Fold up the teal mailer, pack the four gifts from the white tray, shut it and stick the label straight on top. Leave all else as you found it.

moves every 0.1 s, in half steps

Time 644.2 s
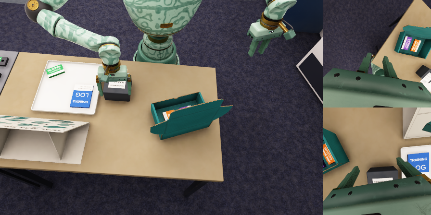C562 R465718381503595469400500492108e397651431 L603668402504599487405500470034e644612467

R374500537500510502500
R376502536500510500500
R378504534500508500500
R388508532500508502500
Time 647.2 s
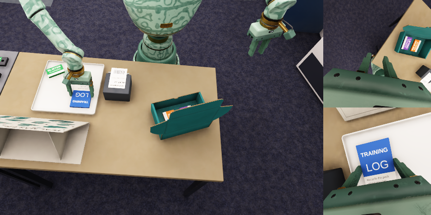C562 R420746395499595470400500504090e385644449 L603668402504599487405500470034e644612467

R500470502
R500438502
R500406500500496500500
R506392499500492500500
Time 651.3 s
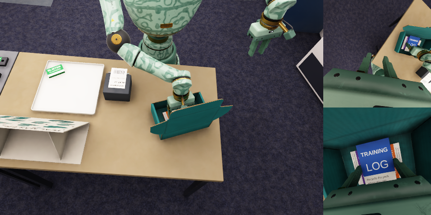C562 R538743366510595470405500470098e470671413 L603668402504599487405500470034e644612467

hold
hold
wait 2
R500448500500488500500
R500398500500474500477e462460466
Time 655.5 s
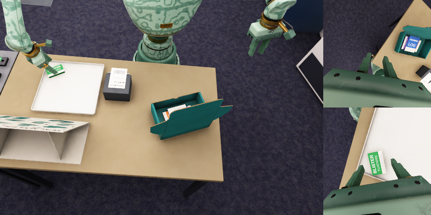C562 R383737429527595515548500412076e379626463 L603668402504599487405500470034e644612467

R499548504
R500538500
R500526500
R500514502
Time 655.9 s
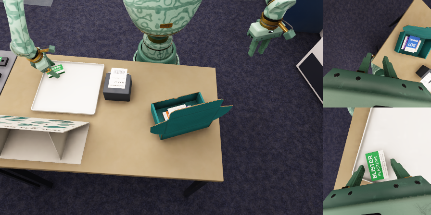C562 R383745430527595515548500412076e380632458 L603668402504599487405500470034e644612467

hold
hold
hold
R500502500498500500464
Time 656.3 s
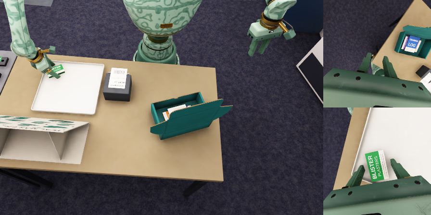C562 R383746430527595515548501412075e380632458 L603668402504599487405500470034e644612467

hold
hold
hold
hold
hold
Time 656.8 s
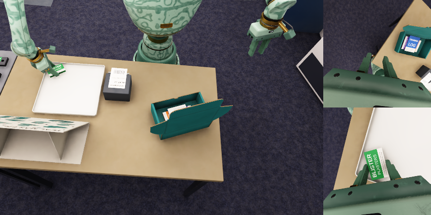C562 R383746430527595515548501412049e380632458 L603668402504599487405500470034e644612467

R502472500
R502438498500502498500
R502402498500514500500
R508388499500526500500
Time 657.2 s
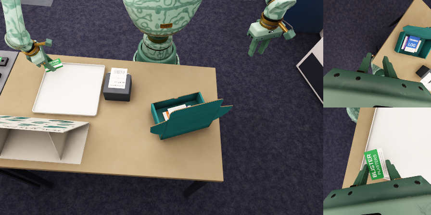C562 R383731429527595512541500409049e379624464 L603668402504599487405500470034e644612467

R529398491500530498500e499440555
R555426479502532498500e502462536
R588460465502532498500e502484510
R610484456500532498500e500500490
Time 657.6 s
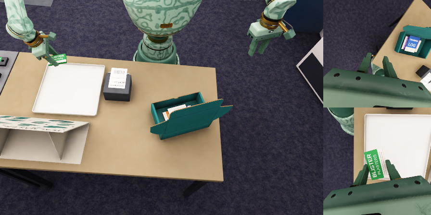C562 R397718424530595506519500402049e379615472 L603668402504599487405500470034e644612467

R624496451500532498500
R624498453500532498500
R626498453500532498500
R624498453500532498500
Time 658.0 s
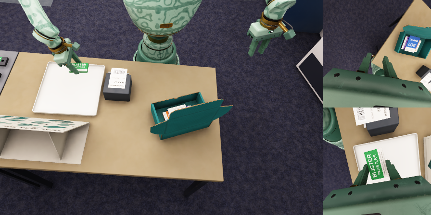C562 R423718413530595499496500400048e379620465 L603668402504599487405500470034e644612467

R622498454500534498500
R624498451498534498500
R622498452498534498500
R624498451500534500500
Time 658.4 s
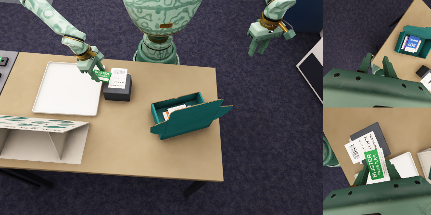C562 R450718403530595492472500404048e382634452 L603668402504599487405500470034e644612467

R620498452500536500500e547578417
R622498452500538498500
R620498454500538498500
R620498454500540498500
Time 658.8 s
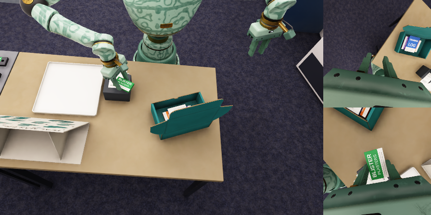C562 R476718393526595484448500415048e394651434 L603668402504599487405500470034e644612467

R622498454500542498500
R620498454500540500500
R618500454500540500500
R618500454500540498500
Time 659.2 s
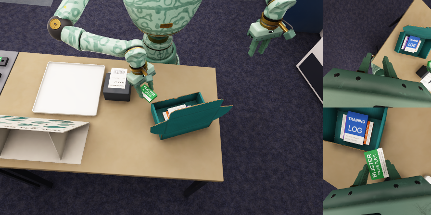C562 R502718382520595477425500434048e418662417 L603668402504599487405500470034e644612467

R619500456500540498500
R619500456500540500500
R621500456500540500500
R615504457500538498500
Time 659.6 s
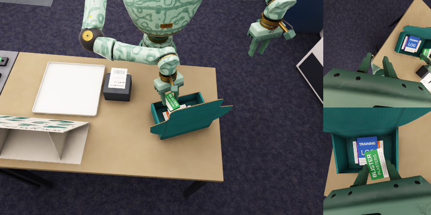C562 R528718372512595472409499458048e447665408 L603668402504599487405500470034e644612467

R589520463500530498500
R560538470500520500500
R528536483500510500500
R507524493
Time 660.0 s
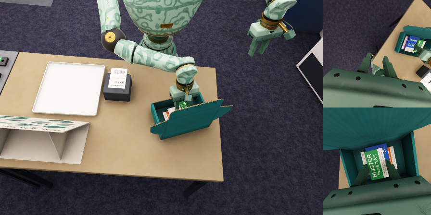C562 R539724367508595470405499470048e467666409 L603668402504599487405500470034e644612467

R498512498500500498500
hold
hold
hold
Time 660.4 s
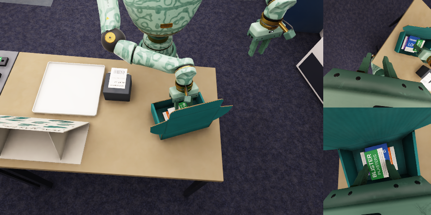C562 R539725367509595470405500470048e467666409 L603668402504599487405500470034e644612467

R496528501
R496554501
R498562502
R498554502
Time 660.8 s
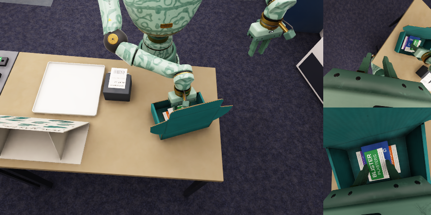C562 R538736367509595470405500470048e468669412 L603668402504599487405500470034e644612467

R498542502
R498526502
R498512500
hold
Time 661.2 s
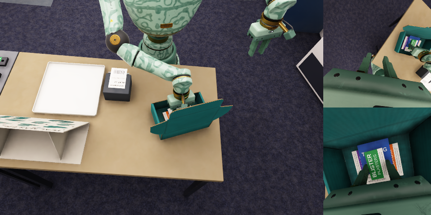C562 R538741367509595470405500470048e469672414 L603668402504599487405500470034e644612467

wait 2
R500500500
R500502500
R500502502
hold
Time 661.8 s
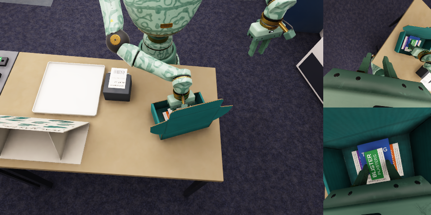C562 R538741367509595470405500470048e470672414 L603668402504599487405500470034e644612467

hold
hold
R500502500500500500514
hold
hold
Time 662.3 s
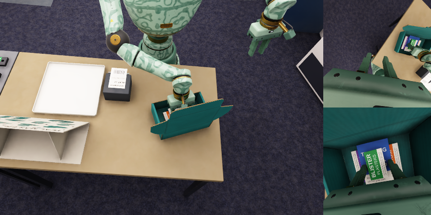C562 R538741367509595470405500470062e470672414 L603668402504599487405500470034e644612467

hold
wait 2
R500454500498488502500e483480483 L478524489494508499466
R500408500495476505494e471462468 L456548479486516498500
R498386498493470507500 L445556474484518499500
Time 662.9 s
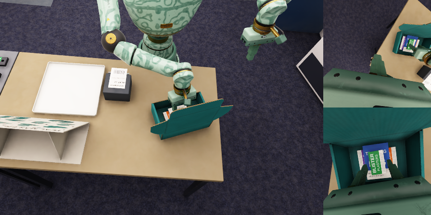C562 R538729367511595469409497459056e466668410 L597675399504598481403499477000e643615465

R495384497495470507500 L443556475484520499500
R492380489495470507500 L444558477482520499500
R485378482495470507500 L446558476482520501500
R480380479495470507500 L445556474482520501500
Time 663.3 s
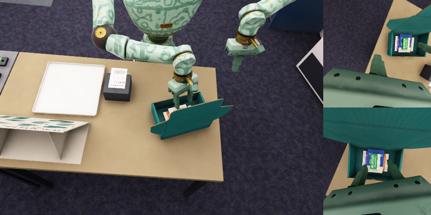C562 R536704364513594468420491440056e460658404 L586687393500595469400497491000e640622458

R478380477493468509500 L443556475482520499500
R478386475492456511500 L443556475482520499500
R476388476488440514500 L441556475482520499500
R473398474486430514500 L443556475482520501500
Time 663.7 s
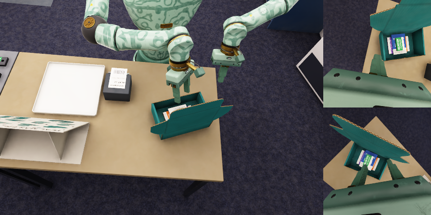C562 R532684360517593467442482420056e455645400 L576698389497591459400498503000e635631451

R473404472484426517500 L443556475482520501500
R473420472484428517500 L446556478484520499500
R473436472486428516500 L452556479484518499500
R473454472484426517500 L465556485488512500500
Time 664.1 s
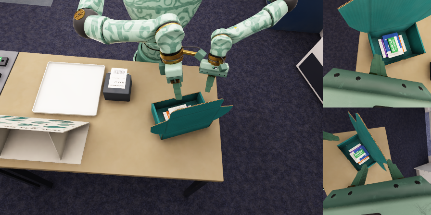C562 R526666353524592469494470405056e450638399 L564710384491586450402500517000e629642446

R480476475486430516500 L483554493494506501500e485530494
R494510477491456510500 L494542499e489522498
R507538479494482503500 L500530502e494518501
R510540486 L500520502
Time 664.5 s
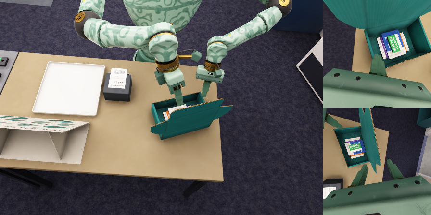C562 R525668348527592472529464411056e451640399 L562720383490585448402500520000e627647445

R507522493 L500512500
hold
hold
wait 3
L500498502
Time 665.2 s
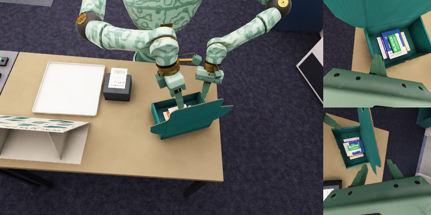C562 R525670347527592471528464411056e452642399 L562721383489585448402500520000e626648445

hold
hold
hold
R510520496 L503516495500502500500
R519542491500500500488 L508530489500504500500
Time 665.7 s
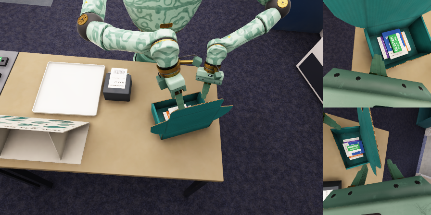C562 R527673346527592471528464411056e452642400 L563724382489585448402500521000e626649445

R521552491 L507530491
R519548491500502500500 L502522498
R515542490 L500516502
R513538490 L500516502
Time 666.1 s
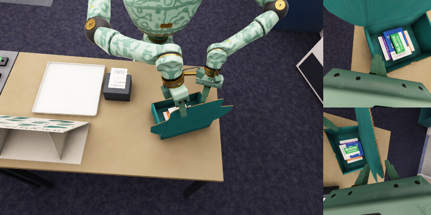C562 R530682344527592472528464411044e457647401 L563727381488584448402500522000e625651446

R509524492 L500518502
hold
hold
R498500498500500500460
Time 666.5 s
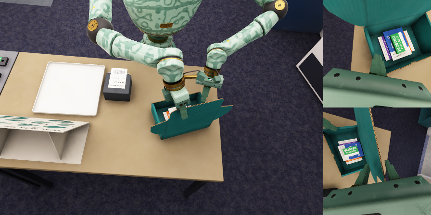C562 R531685344527592471528464411041e459648401 L563727381488584447402500522000e625652446

R500500498500500500460
R500500498500500500474
hold
hold
hold
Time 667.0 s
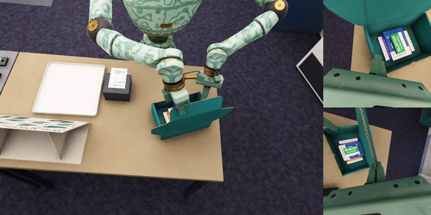C562 R531686344527592472528465411002e459648401 L563727381488584447402500522000e625652446

R502502489472500492500 L503520504
R503506483445502485500 L503522504
R501512484434502480500
R501514482434502480500 L501524504
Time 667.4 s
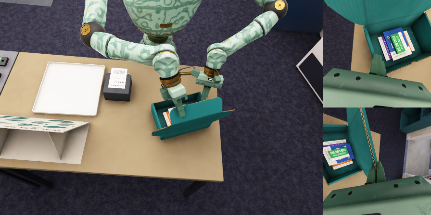C562 R532687342535577447523438425002e449657404 L563727380488584446402500522000e625652446

R503516479434502480500
R505518479436502482500
R504518477438502482500
R503520479441504483500
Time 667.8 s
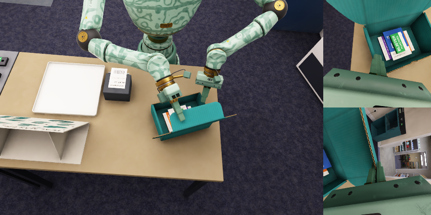C562 R533692338545538419511408463002e443672414 L563727380488583446402500522000e625652446

R503520479447504484500
R501520480453504487500e534556545
R501520480458506489500e539536530
R501522480460506488500e544516511
